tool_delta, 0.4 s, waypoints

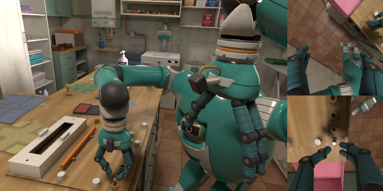R -63 404 428, 0 100 1, 99 0 -16, 20, tips 0 -19 145, 12 18 147, -12 18 147. L 140 193 288, 0 100 0, -46 0 89, 126, tips 0 75 145, 12 -74 147, -12 -74 147. Base. Camera 485, 2 36 93, 100 -5 0

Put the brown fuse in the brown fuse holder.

R500499505500500500497t500502500i500497500m500497500 L500500500 B500500500
